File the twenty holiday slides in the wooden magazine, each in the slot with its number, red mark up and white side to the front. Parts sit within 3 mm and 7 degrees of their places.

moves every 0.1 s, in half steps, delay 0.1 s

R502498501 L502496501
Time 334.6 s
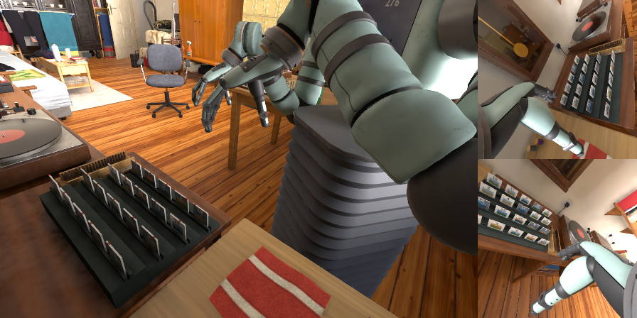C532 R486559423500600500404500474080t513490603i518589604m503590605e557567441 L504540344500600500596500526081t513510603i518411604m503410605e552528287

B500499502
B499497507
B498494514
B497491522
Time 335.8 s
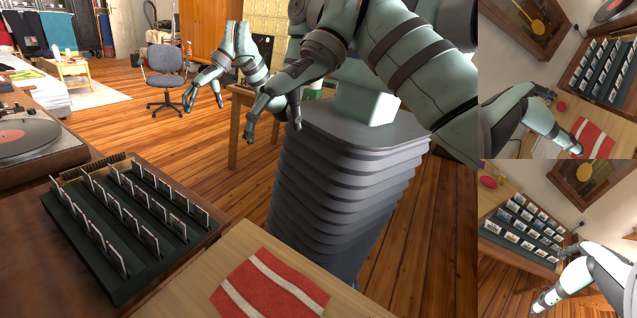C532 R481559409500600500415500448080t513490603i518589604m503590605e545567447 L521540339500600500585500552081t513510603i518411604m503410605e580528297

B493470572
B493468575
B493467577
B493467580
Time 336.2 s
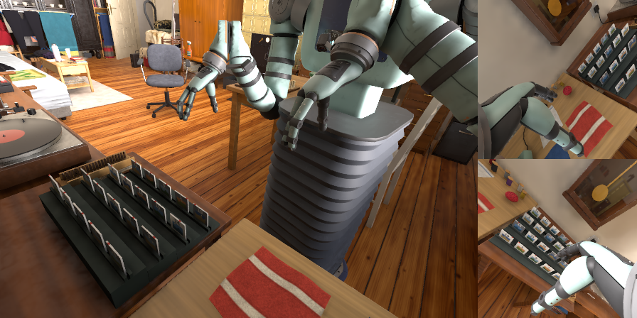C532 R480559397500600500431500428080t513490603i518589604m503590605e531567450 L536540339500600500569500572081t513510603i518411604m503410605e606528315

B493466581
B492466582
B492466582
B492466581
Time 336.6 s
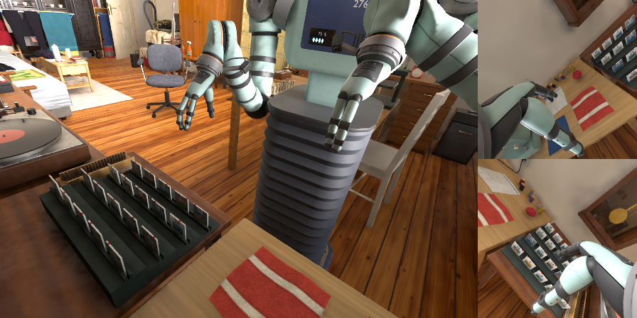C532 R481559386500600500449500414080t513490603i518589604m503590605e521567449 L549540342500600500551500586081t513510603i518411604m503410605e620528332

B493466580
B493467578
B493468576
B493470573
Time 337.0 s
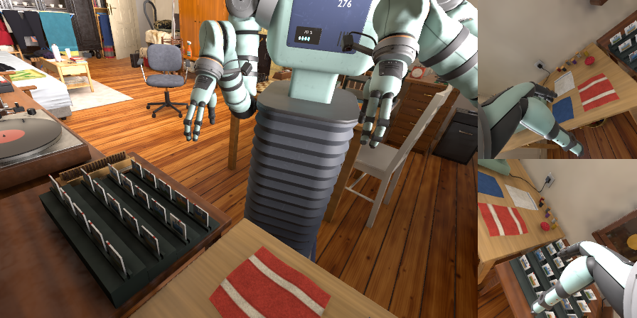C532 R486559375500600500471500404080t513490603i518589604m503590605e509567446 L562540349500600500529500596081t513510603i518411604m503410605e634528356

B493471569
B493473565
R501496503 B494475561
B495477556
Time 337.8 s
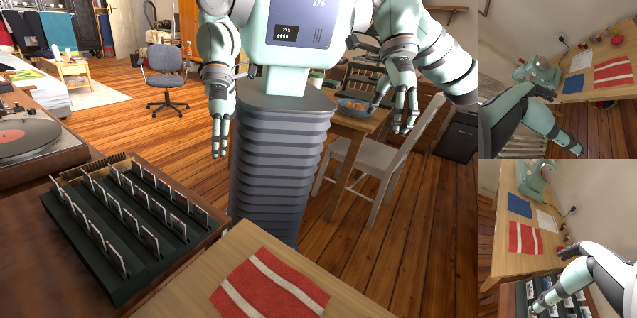C532 R497559361500600500507500400080t513490603i518589604m503590605e493567435 L577540364500600500493500600081t513510603i518411604m503410605e642528398

B497490524
B498493517
B499496510
hold
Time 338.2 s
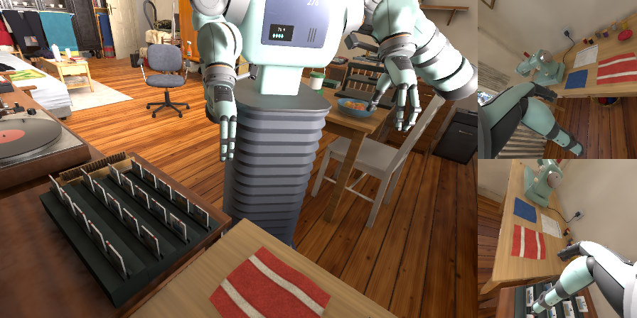C532 R499559359500600500514500401080t513490603i518589604m503590605e491567432 L580540367500600500486500599081t513510603i518411604m503410605e642528407

hold
hold
Rm500498500
Ri498500500m500483498
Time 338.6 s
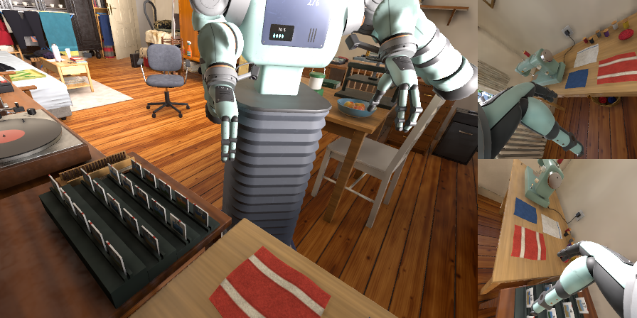C532 R500559359500600500514500401080t513490603i518589604m503590605e490567432 L580540367500600500486500599081t513510603i518411604m503410605e642528408

Ri496500500m500460486
Ri495500500m501452466
Rm502464461
Rm502484470
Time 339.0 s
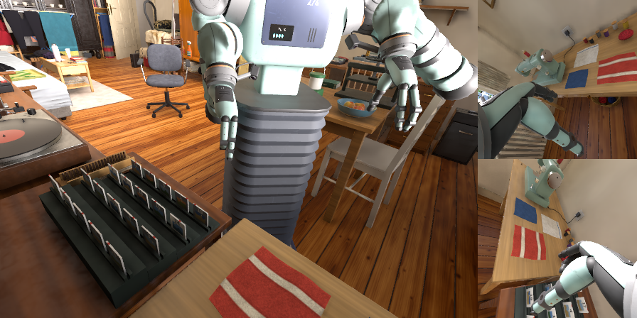C532 R499559359500600500514500401064t513490603i514589604m504545585e490567432 L580540367500600500486500599081t513510603i518411604m503410605e642528407

hold
Rm500499495
Rt500501500i500499500
R483500502t500506501i500493501e478502499
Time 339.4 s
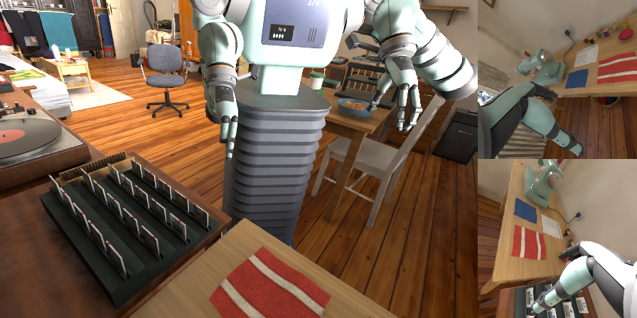C532 R500559359500600500514500401059t513490603i513587605m505537563e490567432 L580540367500600500486500599081t513510603i518411604m503410605e642528407

R462506501500498500500t500512501i500488501e446506501
R435514504500494500500t500508501e404506510
R410520508500492500500t500506500e364498523
R397522515500492500500t500505500i500501499e369488540
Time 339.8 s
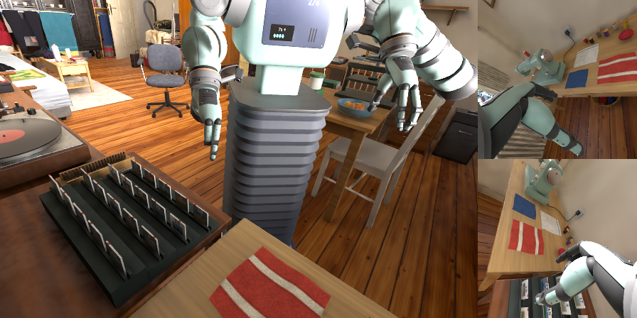C532 R486562360500600500517500402043t513500605i513574606m505536563e470568434 L580540367500600500486500599081t513510603i518411604m503410605e642528408

R396524521500492500500t500506500i500499500e406486555
R402526529498490499500t500501500i500501500e436486563
R407526537498490499500t500504500i500496500e454486568
R410528548500490500500t499500500i500501500e465484572
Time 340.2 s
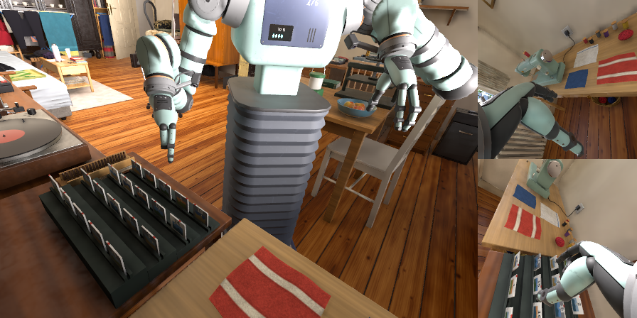C532 R467568364500600500524500403039t513503604i513575606m505536563e456565444 L580540367500600500486500599081t513510603i518411604m503410605e642528407

R416528558500490500500t500504500i500498500e477482577
R423530566499490502500t500499500i500502500e489482579
R430530573501490503500e498480580
R441528582502490501500e505478579
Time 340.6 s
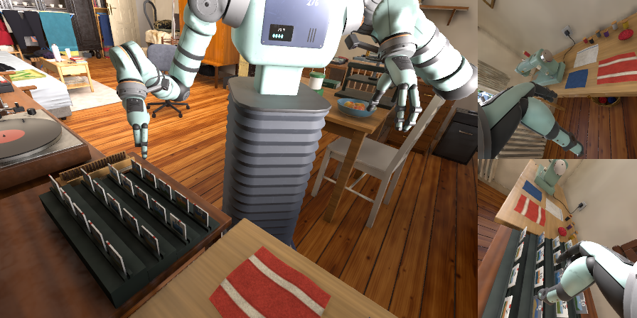C532 R448575377500600499531499405037t513505605i513574606m505536563e450562461 L580540367500600500486500599081t513510603i518411604m503410605e642528407

R451526585500490500500e515478578
R464522579500492500500e519480567
R476516567502494501500e518482552
R484512548502496501500
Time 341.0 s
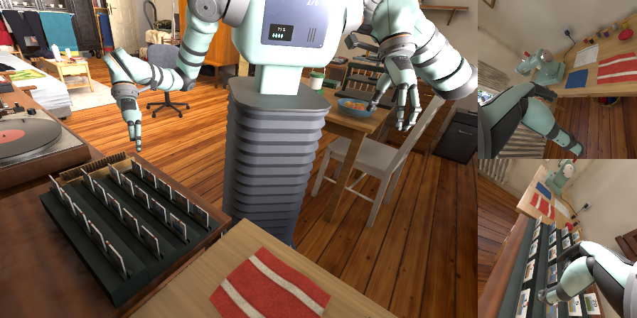C532 R438580395501600499538499407039t513504604i513575606m505536563e453557478 L580540367500600500486500599081t513510603i518411604m503410605e642528408

R491506532
R495502516500498500500
hold
R502498501
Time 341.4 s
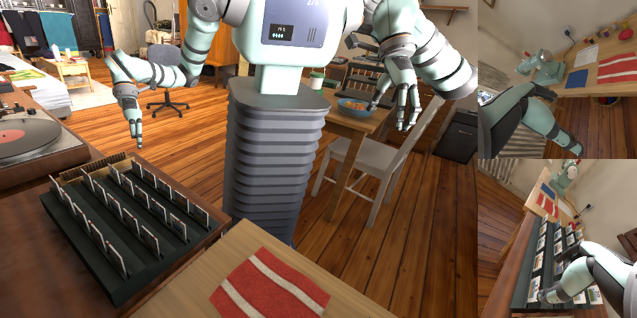C532 R436582401500600500540499408039t513504604i513575606m505536563e455554484 L580540367500600500486500599081t513510603i518411604m503410605e642528408

hold
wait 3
R502494501
hold
hold
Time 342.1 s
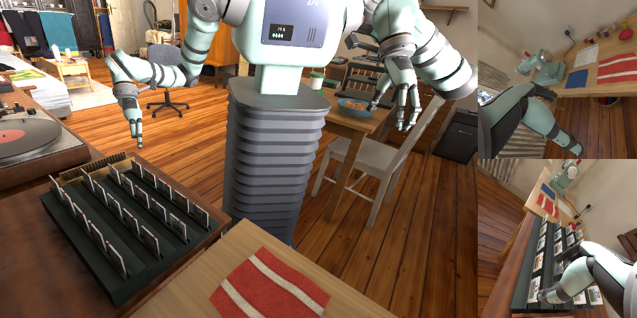C532 R436582401500600500540500408039t513504604i513575606m505536563e455554484 L580540367500600500486500599081t513510603i518411604m503410605e642528408

R497506501500490500500
R494518499502478501500
R489532496501464503500
R485542494499454502500e469504470
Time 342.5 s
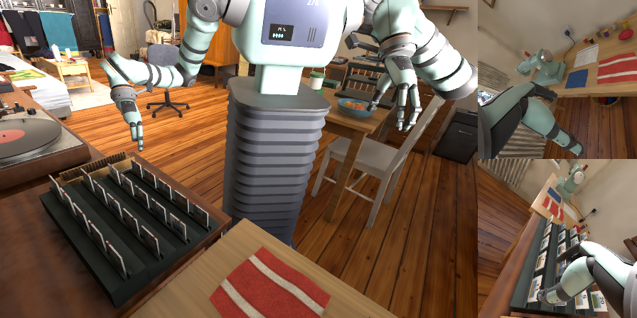C532 R435585400500600500550500414039t513504604i513575606m505536563e453554483 L580540367500600500486500599081t513510603i518411604m503410605e642528408

R486544492500456500500e472506465
R489538496500462500500e474502469
R492526498500474500500
R497514501500484500500
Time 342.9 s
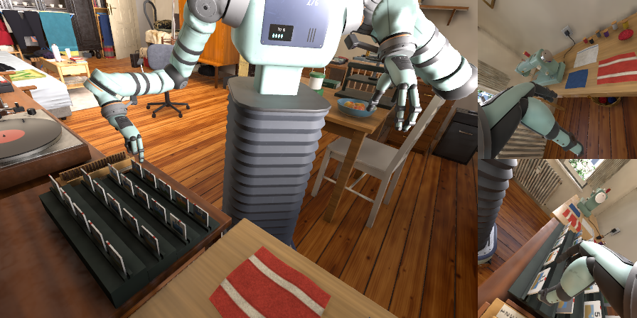C532 R432595399500600500574500433039t513504604i513575606m505536563e447555476 L580540367500600500486500599081t513510603i518411604m503410605e642528407

R500504500
hold
hold
R501496503
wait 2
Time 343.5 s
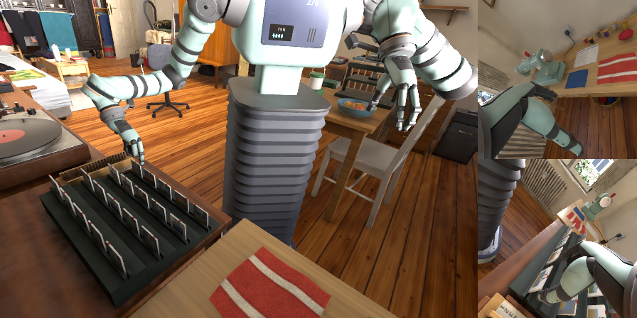C532 R432596398500600500577500437039t513504604i513575606m505536563e445555475 L580540367500600500486500599081t513510603i518411604m503410605e642528408

R502510501t500503500i500499500
R502520501500498500500t500505500i500493500
R502518501i500490500
R502512501t500504500
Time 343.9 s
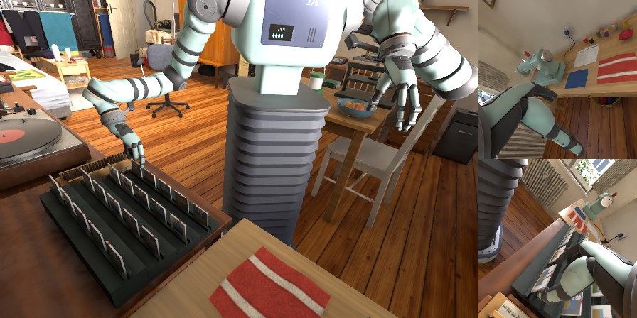C532 R432600398500600500578500437034t513507604i513572606m505536563e446555474 L580540367500600500486500599081t513510603i518411604m503410605e642528408

R502504501t500504500i500497500
R499500502t500502500
Rt500507500i500495499m500500498
R502498501t501508500i501492499m500500497
R502498501t501509500i501491499
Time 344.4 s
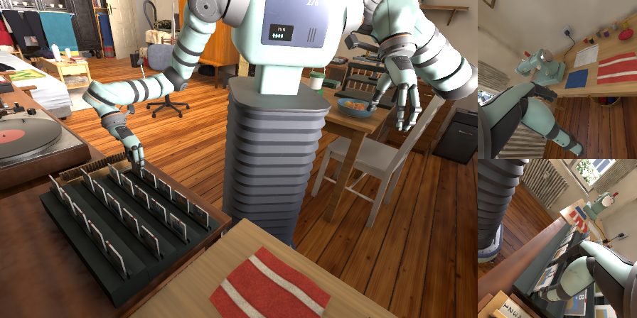C532 R432601398500600500578500437030t513509605i513568605m505536561e447556473 L580540367500600500486500599081t513510603i518411604m503410605e642528408

Rt500509499i501491499m500500497
R501492503
R502486501m500500497
R502478501
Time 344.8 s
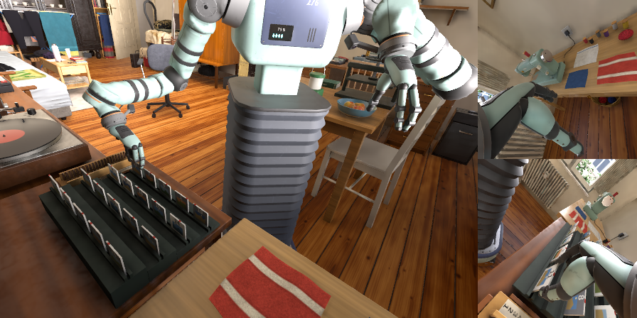C532 R432600399500600500578500437030t513509604i513567605m505537558e447556474 L580540367500600500486500599081t513510603i518411604m503410605e642528408

R497472501e491494504
R480472502502500504500m500500497e482490499
R461472503503500506500e468482495
R441470506505500507500e456476493
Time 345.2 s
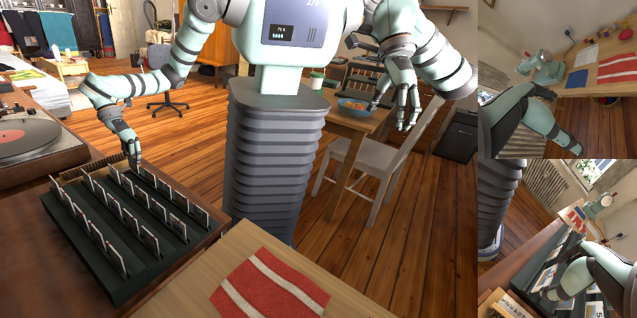C532 R429595398498600501578502437030t513509604i513567605m505537556e444554474 L580540367500600500486500599081t513510603i518411604m503410605e642528407

R430470506507500508500m500501498e449470489
R425470506508502509500e451468485
R428470505508502509500e456470484
R437476505507500508500
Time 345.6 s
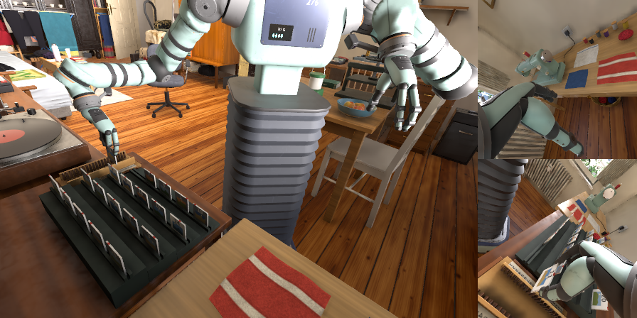C532 R413589399492599507577510437030t513509604i513567605m505537553e433548472 L580540367500600500486500599081t513510603i518411604m503410605e642528408

R451482504505500507500
R468486503
R482490503501500503500
R492494502501500503500
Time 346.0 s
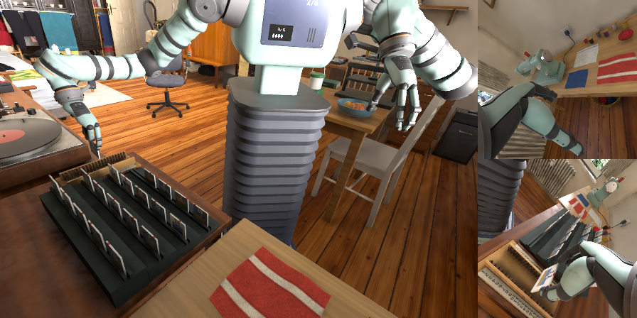C532 R403586400488599510577515438030t513509604i513567605m505538553e427543469 L580540367500600500486500599081t513510603i518411604m503410605e642528407

hold
hold
hold
hold
R504514500499500502500
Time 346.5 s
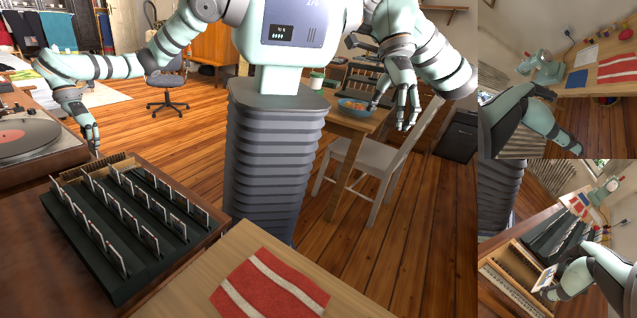C532 R402586400487599510577516438030t513509604i513567605m505538553e426543469 L580540367500600500486500599081t513510603i518411604m503410605e642528407

R507532500
R504530500t501509499
R503522499
R504514500e513514494
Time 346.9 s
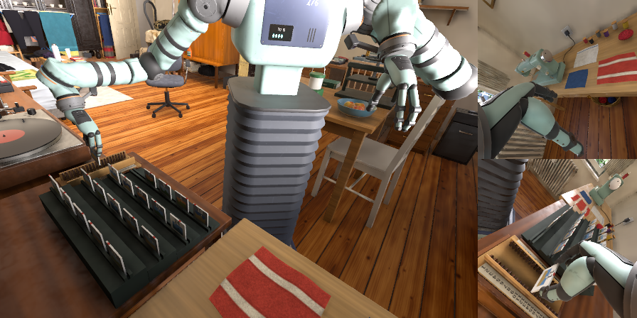C532 R403592400487599510576516438030t513509604i513567605m505538553e429546467 L580540367500600500486500599081t513510603i518411604m503410605e642528407

R504508500
R503504499499502502500
R504502500
R504502500498500499500
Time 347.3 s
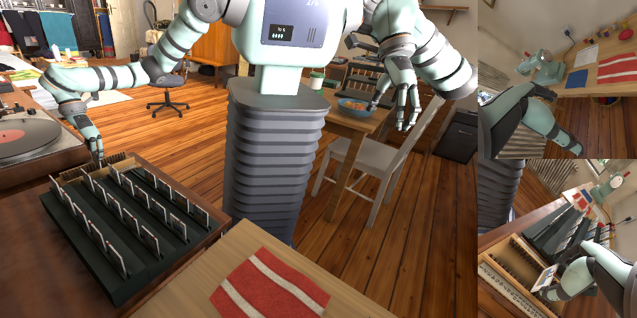C532 R403595399487599510576517437030t513509604i513567605m505538553e431548466 L580540367500600500486500599081t513510603i518411604m503410605e642528407

R502502501494498494500
R498502503492500491500
R496502507491500488500
R496506507491500488500
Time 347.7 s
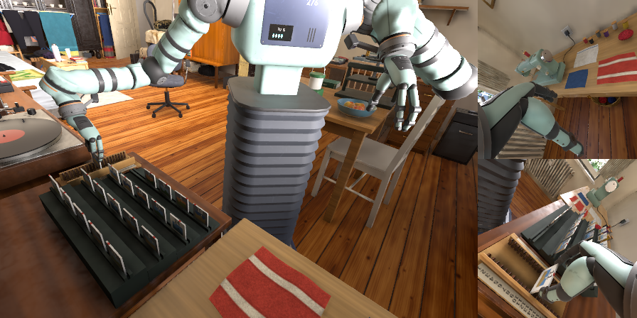C532 R403596399492600505577510437031t513509604i513567605m505538553e431549466 L580540367500600500486500599081t513510603i518411604m503410605e642528407

R496512507493500492500
R497516505494500494500
R498516503
R501508503498500499500
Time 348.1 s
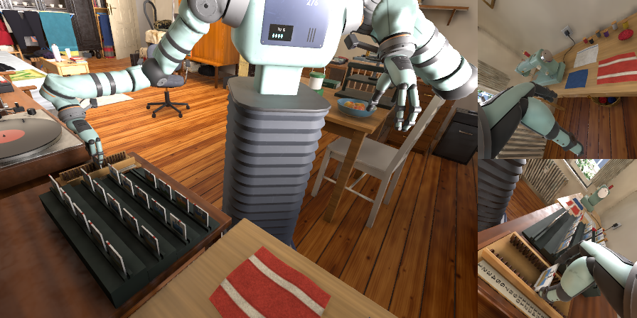C532 R402601400498600500577501437031t513509604i513567605m505538553e432550464 L580540367500600500486500599081t513510603i518411604m503410605e642528407

hold
hold
R502498501t501507500i500494500
Rt500502500i500498500
Rt500499500i500501500
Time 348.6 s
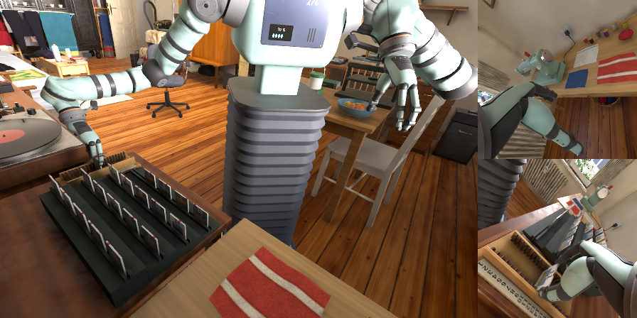C532 R402601400499600500577501436031t513509604i513567605m505538553e433550464 L580540367500600500486500599081t513510603i518411604m503410605e642528407

R501494503t500499500i500501500
R501488503t500498500i500502500
R502482501t500498500i500502500
R502474501t500495500i500506500m500500501
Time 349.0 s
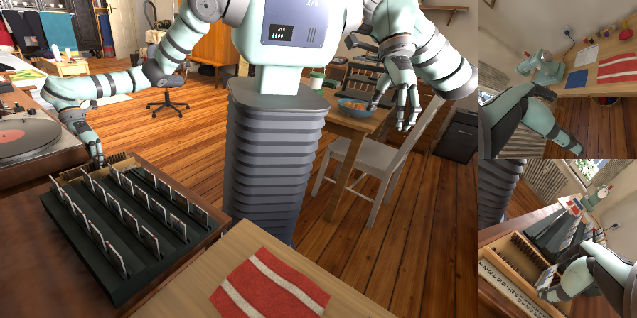C532 R402600400498600500577501437034t513506604i513569605m505538553e432549465 L580540367500600500486500599081t513510603i518411604m503410605e642528407

R504468500t500497500m500499505
R519466488m500500505
R538468474i500502500m500500505e504504498
R558474459m500500505
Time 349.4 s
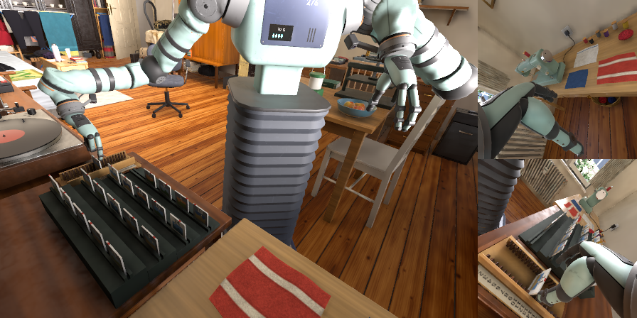C532 R405594398498600500577502437039t513503604i513574605m505537557e431548466 L580540367500600500486500599081t513510603i518411604m503410605e642528407

R567482451499500497500
R560492456499498497500
R549502466t500501500m500500502
R534504478m500500501
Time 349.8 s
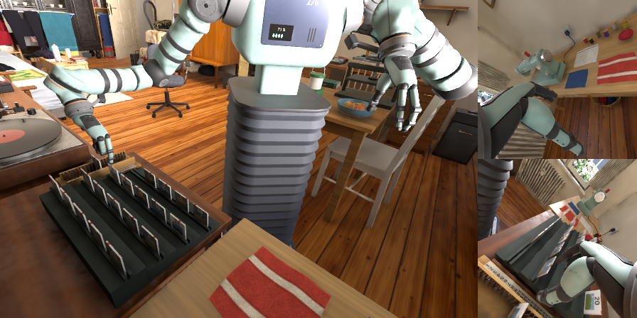C532 R418592388499600500578501437040t513503604i513575605m505537561e434551463 L580540367500600500486500599081t513510603i518411604m503410605e642528408

R521502487
R509500496
hold
hold
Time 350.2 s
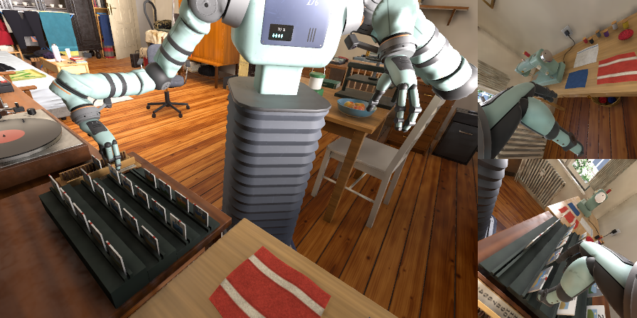C532 R421593386499600500578501437039t513504604i513575605m505537562e435552462 L580540367500600500486500599081t513510603i518411604m503410605e642528408

hold
R502496501
hold
hold
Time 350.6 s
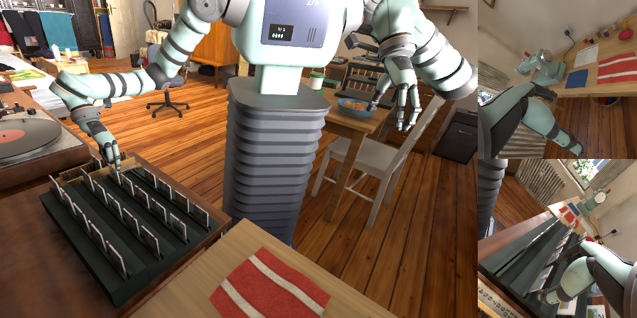C532 R422593386499600500578500437039t513504604i513575605m505537562e435552462 L580540367500600500486500599081t513510603i518411604m503410605e642528408

hold
R501510503t500506500i500496500
R502522504e514514492
R502520504i500496500e514512492
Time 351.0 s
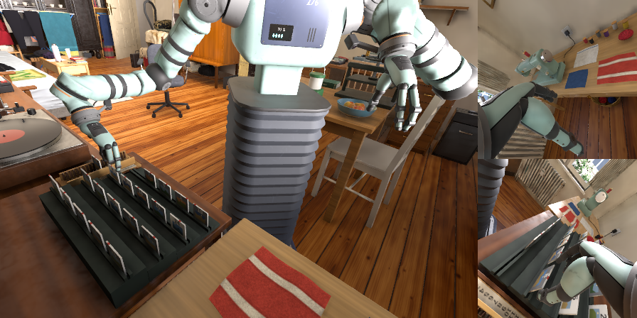C532 R422596386500600500578500437034t513507604i513572605m505537562e436554461 L580540367500600500486500599081t513510603i518411604m503410605e642528407

R501512503t500504500i500496500e507506495
R501504503500500500500t500504500i500496500
Rt500504500i500499500
Ri500497500
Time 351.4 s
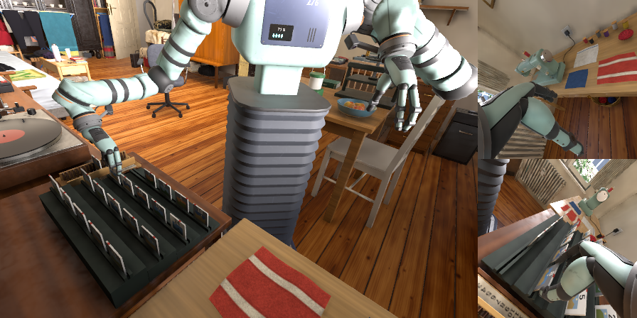C532 R422598386500600500578500437031t513510604i512570605m505537562e437554461 L580540367500600500486500599081t513510603i518411604m503410605e642528408

Rt501507500i501492500m500500497
hold
R502496501t501508499i501491499
R502492501t500508499m500500497
R502486501
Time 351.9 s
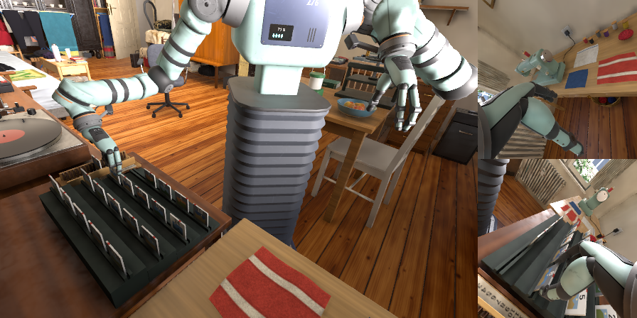C532 R422598386500600500578500437029t513511604i513569606m505537560e437554461 L580540367500600500486500599081t513510603i518411604m503410605e642528408

R501478503m500500497
R501472503500502500500m500500497
R497476505502520501500
R494482510502542504500e523510527
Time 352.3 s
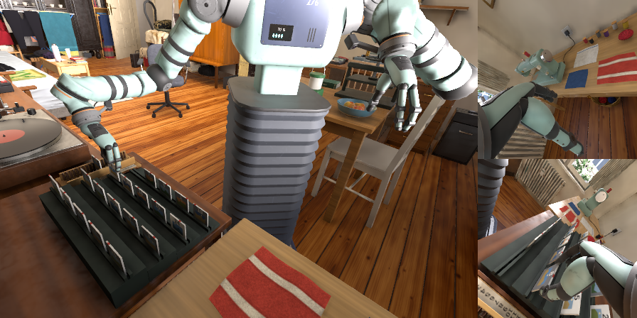C532 R422594386500600501577501437029t513511604i513569605m505537556e436553462 L580540367500600500486500599081t513510603i518411604m503410605e642528408

R490486517504562505500m500500498e540516535
R489486519507574504500e546516536
R487488518507578504500e548516530
R487488518507578504500m500501499e547518522
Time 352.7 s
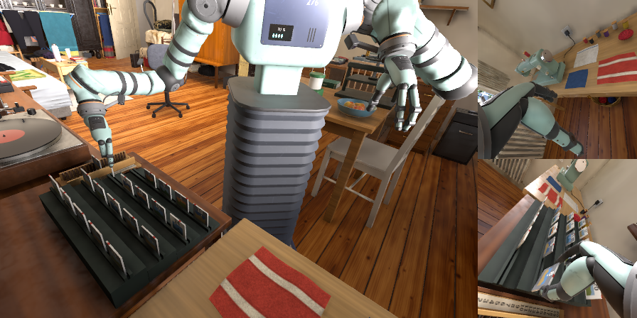C532 R419591389498600505543505410029t513511604i513569605m505537554e443555469 L580540367500600500486500599081t513510603i518411604m503410605e642528408

R487488518506578501500e546518513
R486488517507578500500e545518503
R486488517507578500500e535514499
R486488520505578499500e521508503
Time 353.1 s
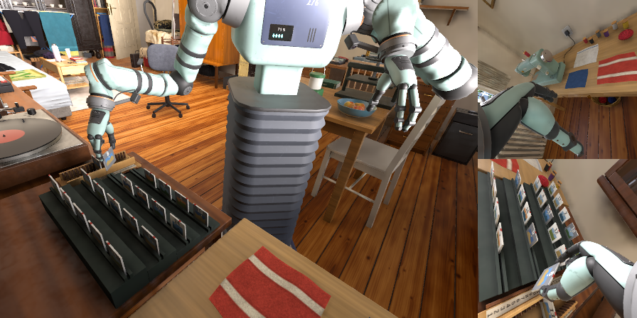C532 R416589393503599511477512403030t513511604i513569605m505538553e454560472 L580540367500600500486500599081t513510603i518411604m503410605e642528408

R486488520504578498500e508502507
R486488520503578499500e498498503
R485490522503578499500e502504492
R486492520503578499500e503506483
